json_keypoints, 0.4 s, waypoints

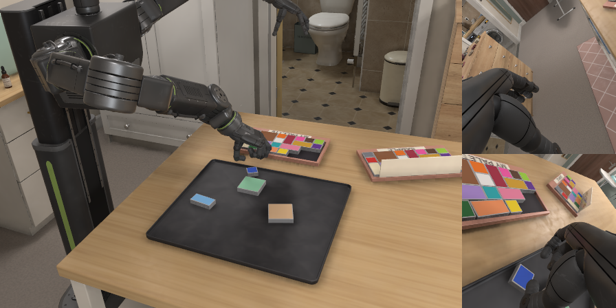R 502 -116 893, 1 0 -100, 95 31 0, 20, tips 14 17 90, 14 62 91, 5 37 62, -9 34 55, -18 32 49. L 539 359 1092, 0 0 -100, -98 -20 0, 81, tips 13 10 103, 18 -89 104, 3 -90 105, -11 -90 102, -24 -88 86. Base. Camera 704 -1089 1496, -22 83 -50, 97 23 -5
{"right": {"points": [501.1, -115.9, 1013.2, 482.9, -122.3, 893.1, 520.7, -109.9, 893.3], "thumb": [13.7, 17.1, 90.3], "index": [13.9, 62.1, 91.3], "middle": [5.0, 36.8, 62.3], "ring": [-8.6, 33.6, 55.4], "little": [-18.2, 32.0, 49.2]}, "left": {"points": [538.9, 358.4, 1212.1, 489.5, 348.7, 1092.1, 588.0, 369.1, 1092.0], "thumb": [12.7, 10.3, 103.3], "index": [17.7, -89.0, 104.3], "middle": [3.3, -89.5, 105.2], "ring": [-10.5, -90.1, 102.1], "little": [-23.7, -87.9, 85.7]}, "base": [0.0, 0.0, 0.000]}

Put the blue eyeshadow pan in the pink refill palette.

{"right": {"points": [499.1, -119.0, 1009.9, 481.3, -125.8, 889.7, 518.7, -112.6, 890.0], "thumb": [14.1, 16.9, 91.0], "index": [14.0, 61.6, 91.6], "middle": [5.0, 36.8, 62.4], "ring": [-8.7, 33.5, 55.3], "little": [-17.2, 33.1, 49.9]}, "left": {"points": [538.6, 358.6, 1212.0, 489.2, 348.9, 1092.0, 587.7, 369.3, 1091.9]}, "base": [-0.4, 0.0, 0.000]}
